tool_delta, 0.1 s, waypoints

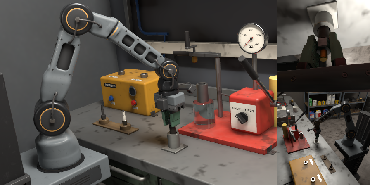R 62 458 1224, 0 100 0, 70 0 -71, 22. Camera 561, -3 27 96, 99 11 0

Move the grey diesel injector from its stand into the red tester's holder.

R500500470500500500478
